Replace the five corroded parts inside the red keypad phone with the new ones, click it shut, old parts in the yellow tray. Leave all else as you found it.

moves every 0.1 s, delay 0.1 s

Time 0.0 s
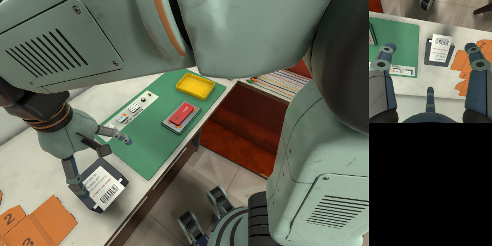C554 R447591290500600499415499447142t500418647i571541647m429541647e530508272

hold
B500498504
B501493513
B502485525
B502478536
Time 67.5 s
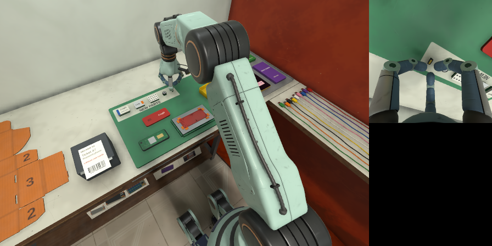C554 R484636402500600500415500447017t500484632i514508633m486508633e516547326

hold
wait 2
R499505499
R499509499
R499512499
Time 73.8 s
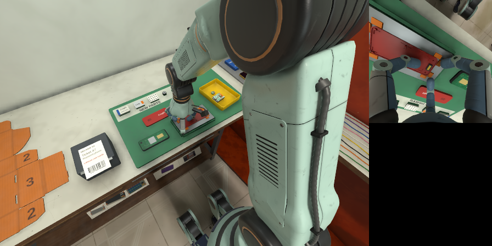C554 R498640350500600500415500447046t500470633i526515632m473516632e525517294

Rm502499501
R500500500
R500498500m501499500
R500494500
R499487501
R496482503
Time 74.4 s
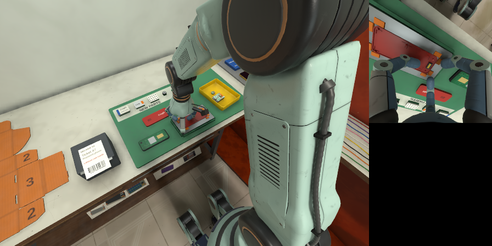C554 R498638350500600500415500447044t500470633i526515632m474515633e526517294

R485483509
R473488517
R464494523
R460499525
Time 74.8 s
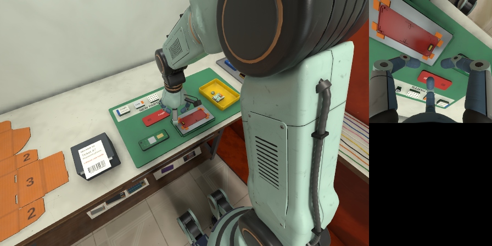C554 R489632355500600500415500447044t500470633i526515632m474515633e524517294

R458501526
R458501525
R457500526
R459500525
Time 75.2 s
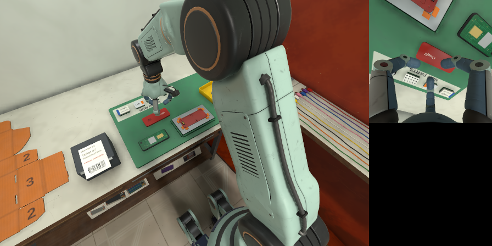C554 R471631366501600499415500447044t500470633i526515632m474515633e515526303

R460500525
R463501523
R469505519
R477509514
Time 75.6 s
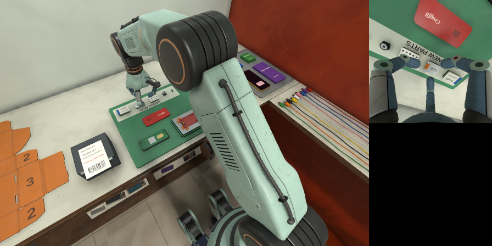C554 R454632377501600499415500447044t500470633i526515632m474515633e505539312

R487509508
R495509504
R499505501
hold
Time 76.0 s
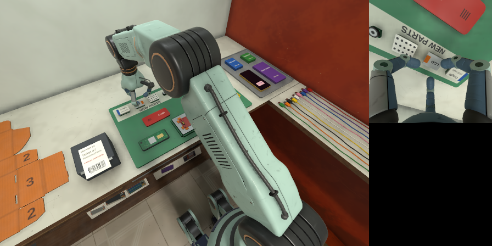C554 R449636380500600500415500447044t500470633i526515632m474515633e500546316

hold
hold
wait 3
R500505499
R500510499
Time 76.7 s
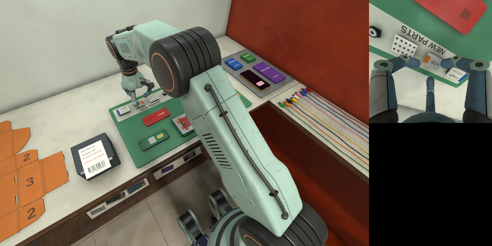C554 R449636380500600500415500447044t500470633i526515632m474515633e500546316

R500512499
R500512499
R500509499
R500506500
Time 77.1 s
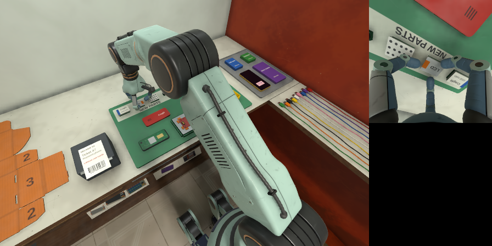C554 R449641379500600500415500447044t500470633i526515632m474515633e500547317

hold
hold
hold
Rt500509500i496497500m504498500
hold
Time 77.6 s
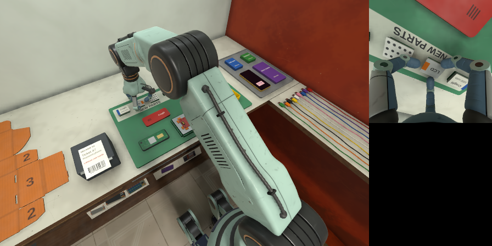C554 R449642379500600500415500447044t500470633i526515632m474515633e500548317

Rt500506500m504498500
Rt500503500i500501500m500500499
Rt500499499i497499499m503499498
Rt500501498i494497497m506497497
Rt500501498m507496497
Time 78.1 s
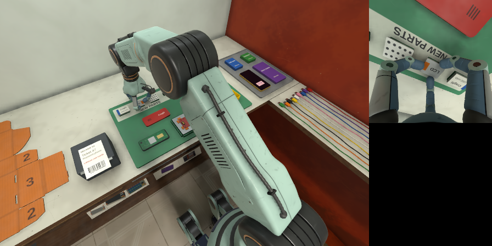C554 R449642379500600500415500447036t500477632i525514633m476513633e500548317

Ri493497497m507497497
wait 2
R500499500
R500496500
R500491500
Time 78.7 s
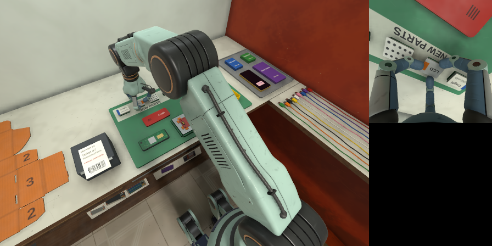C554 R449642379500600500415500447036t500477632i524513633m476512633e500548317

R500486500
R505481497
R515478493
R528483488
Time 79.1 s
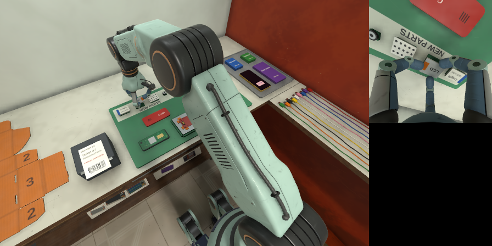C554 R450635378500600500415500447036t500477632i524513633m476512633e501545315

R538491484
R543498482
R544500481
R544500481
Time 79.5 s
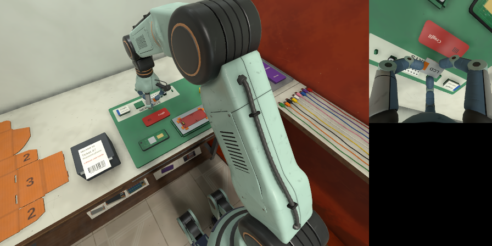C554 R467632371500600500415500447036t500477632i524513633m476512633e510532309

R544499481
R544499482
R544500481
R543500482
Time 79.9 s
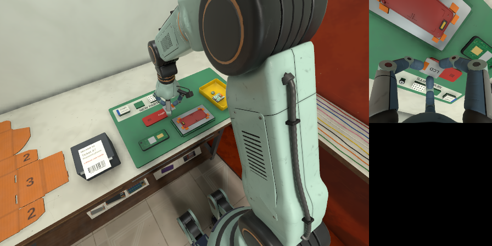C554 R487632363499600500415500447036t500477632i524513633m476512633e520522301

R541500483
R534504485
R525511489
R514514494
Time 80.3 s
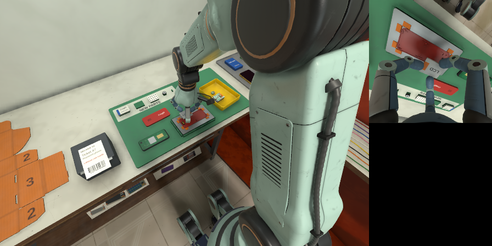C554 R503633356499600500415500447036t500477632i524513633m476512633e528516294

R506513498
R501508499500500500500
hold
R500501500
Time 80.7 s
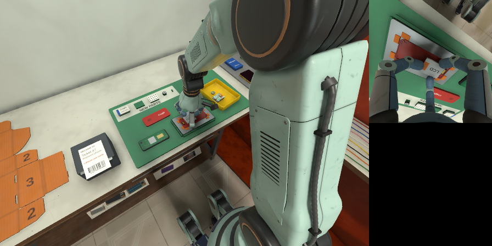C554 R506638355500600500415500447036t500477632i524513633m476512633e528517295

hold
hold
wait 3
R500502500
R500505500
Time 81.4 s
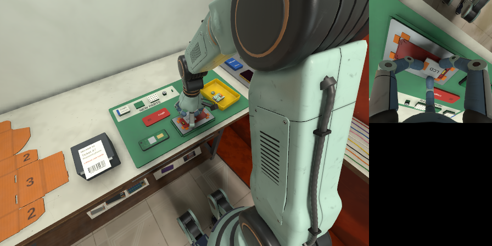C554 R506638355500600500415500447036t500477632i524513633m476512633e528517295

R500506500
R500505500
hold
hold
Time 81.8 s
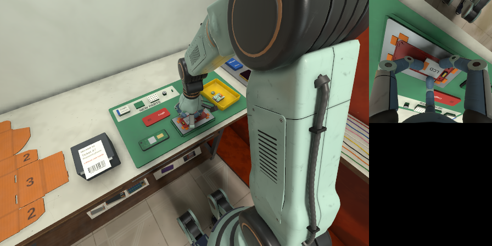C554 R506640355500600500415500447036t500477632i524513633m476512633e527517296

Ri495498498m505498498
Rt500501499i498499499m502499499
Rt500499500i501501500m499501500
Rt500496500i503502500m497502500
Rt500495500i504502500m496502500
hold
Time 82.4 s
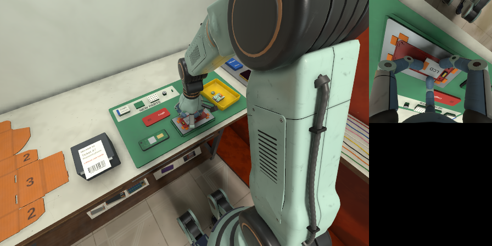C554 R506640355500600500415500447038t500475632i525513632m476513632e527517296

hold
Ri502501501m498501500
Ri502501501
R500497500m498501500
R500494500m500501500
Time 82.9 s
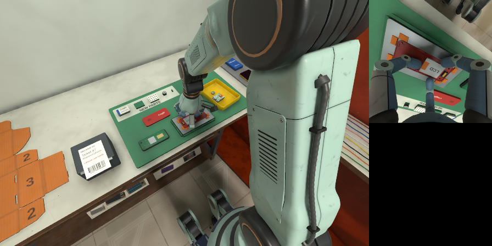C554 R506640355500600500415500447045t500471632i528515633m472514632e527517296

R499488501t500499500i499500500m501500500
R497483503t500498501
R487484510i498500500m501500501
R477487519
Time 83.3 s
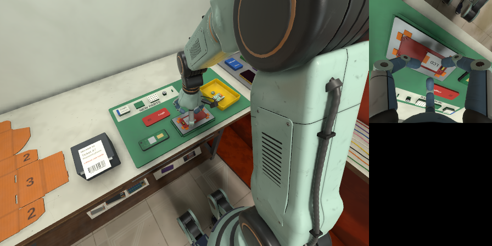C554 R505634356500600500415500447046t500470632i528515633m472515632e528516294

R469493526m501501500
R465498529
R464501530
R464501529
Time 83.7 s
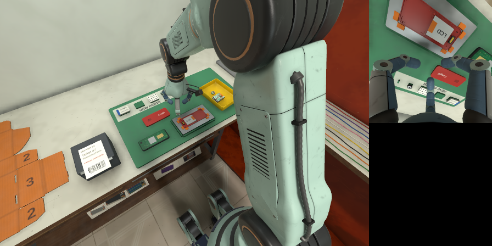C554 R491631367500600500415500447046t500470633i527515633m473516633e523521300

R464500530
R465500530
R465501529
R467502527
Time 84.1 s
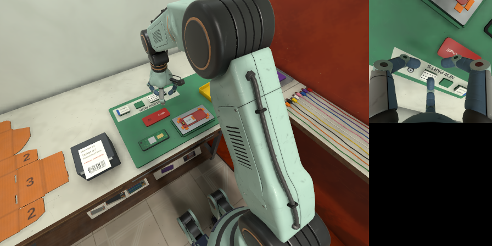C554 R475631381500600500415500447046t500470633i527515633m473516633e515531311

R474505521
R480508516
R489509509
R496509504
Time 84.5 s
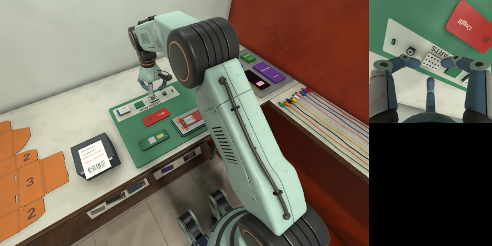C554 R464634389500600500415500447046t500470633i527515633m473516633e508543319

hold
hold
R500500500
hold
hold
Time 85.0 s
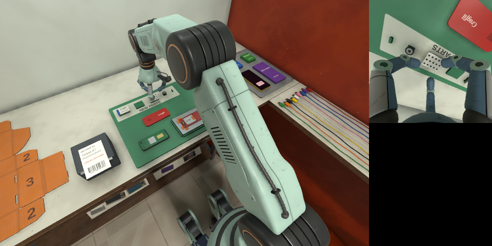C554 R464636390500600500415500447046t500470633i527515633m473516633e507545320

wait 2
R500505499
R500510498
R500512499
R500512499
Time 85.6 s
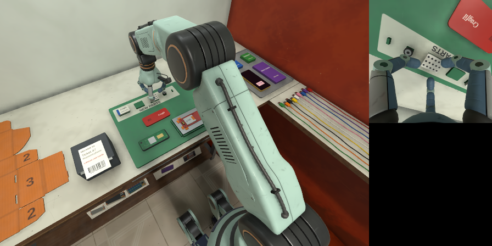C554 R464638389500600500415500447046t500470633i527515633m473516633e507545320

R500510499
R500506500
hold
hold
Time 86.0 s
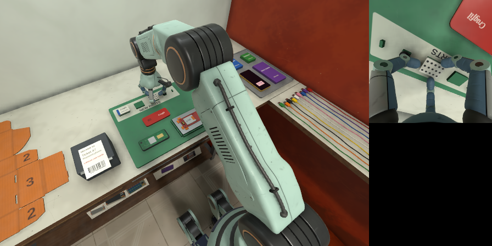C554 R464642389500600500415500447046t500470633i527515633m473516633e507547321

hold
Rt500508500i495498500m504497500
hold
Rt500506500i495497500m504497500
Rt500499500i498499499m501500500
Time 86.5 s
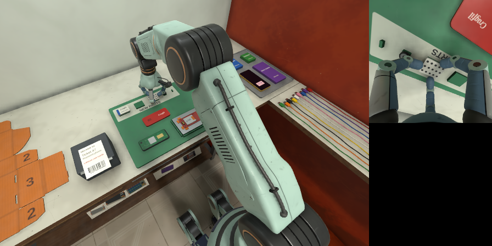C554 R464642389500600500415500447038t500476633i525514634m475514633e507547321

Rt500500499i495498497m504499498
Rt500502498i493497496m507497497
R500499500m507497496
R500496500
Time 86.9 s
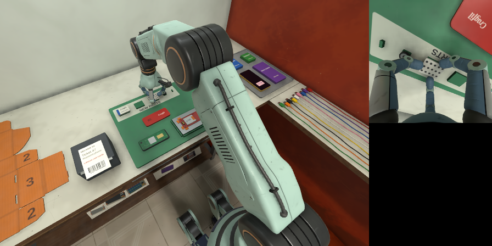C554 R464642389500600500415500447038t500476632i525513633m475513633e507547321

R500490500
R500484500
R507480496
R519479490
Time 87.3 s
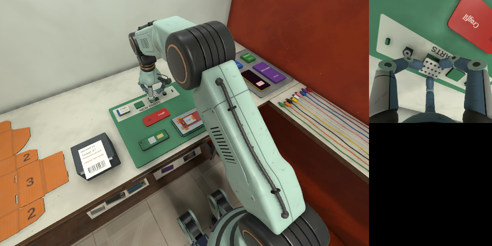C554 R464637389500600500415500447038t500476632i525513633m474513633e507545320

R532484483
R542493478
R546498476
R547500475
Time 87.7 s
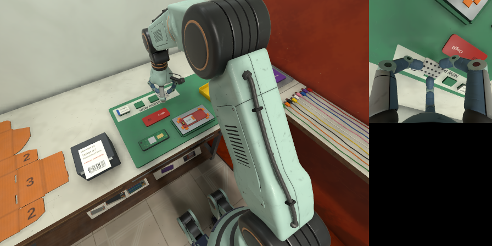C554 R479631381499600500415500447038t500476632i525513633m475513633e515533313

R548500475
R547499476
R546499476
R545500476
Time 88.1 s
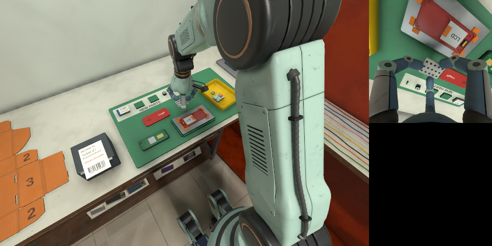C554 R500631370499600501415499447038t500476632i525513633m475513633e525522303

R538504480
R529511485
R517514492
R507513497
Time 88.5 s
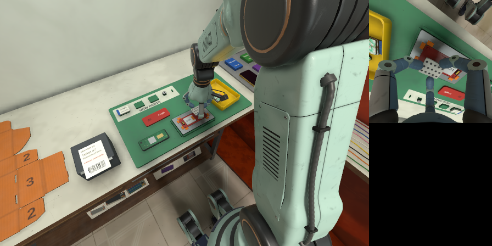C554 R515635362499600500415500447038t500476632i525513633m475513633e531517297

R501509499
R500504500
R500501500
hold
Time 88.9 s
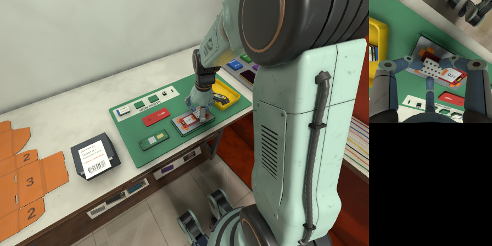C554 R516638362500600500415500447038t500476632i525513633m475513633e531518298

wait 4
R500502500
R500505500500501500500
R500506500
R500505500
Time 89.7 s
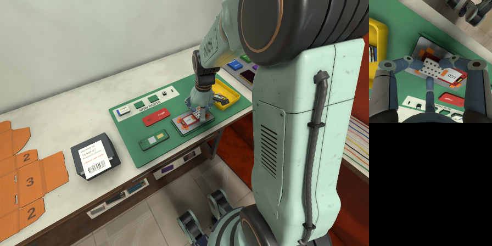C554 R516639362500600500415500447038t500476632i525513633m475513633e530518299

hold
R500501500
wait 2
Rt500501499i497499498m504499498
Rt500501500i499500500m501500500
Rt500498500i502501500m498501500
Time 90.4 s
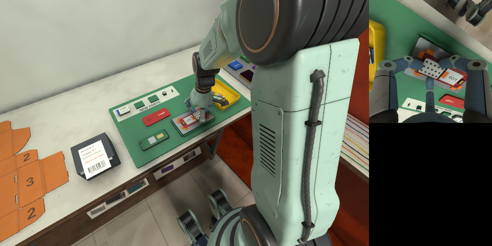C554 R516640362500600500415500448038t500476632i525513633m474513633e530518300

Rt500495500i504502500m496502501
Rt500492502i506504502m494504504
Ri506504503m494505504
Rt500495502i505504503m494505505
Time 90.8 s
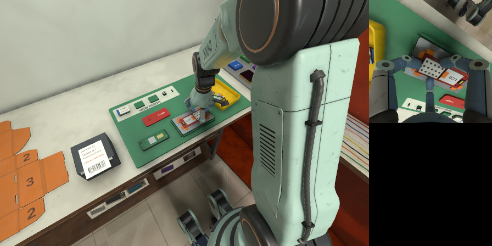C554 R516640362500600500415500448044t500471632i527514633m473514633e530518299

Ri504504503m494506505
R500500500m494506505
R500498500m493506504
R499492499i501501500
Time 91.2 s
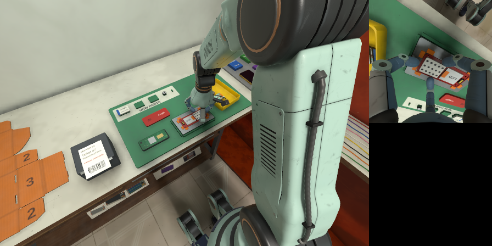C554 R517639362499600500415500448052t500466634i531518635m471516636e530518299

R497485499i498499499
R490482494m502498497
R478485486i498498499m505497496
R466492479500499500500m505497497
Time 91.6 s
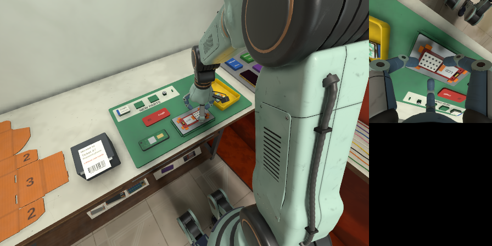C554 R514634361500600500415500448057t500466634i531518635m466520638e531516295

R459497475
R457499474
R457500473m500499500
R458500474
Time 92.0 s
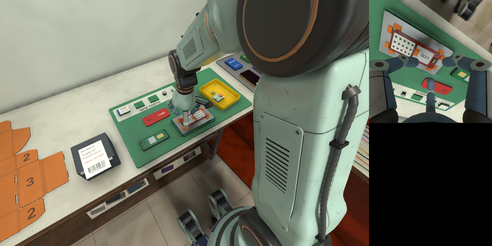C554 R498631350500600501415500447052t500466634i530517635m471518635e528514289

R459500475
R464503478499499501500
R473509483
R483512490
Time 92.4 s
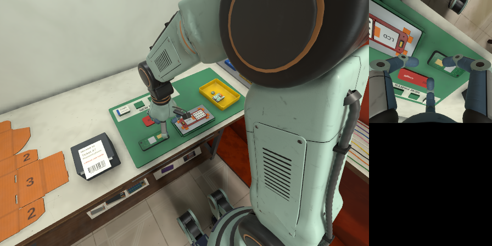C554 R480632339500600500415500447052t500466634i530517635m470517635e523514287

R492511495
R498508498500500500500
R500504500
hold
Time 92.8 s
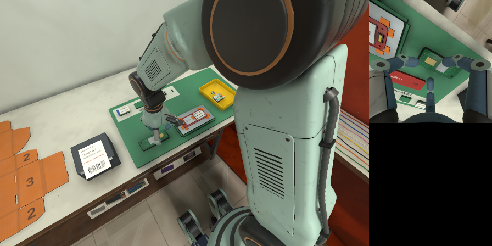C554 R476636336500600500416500446052t500466634i530517635m470517635e520516289

hold
hold
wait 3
R500505500
R500510499
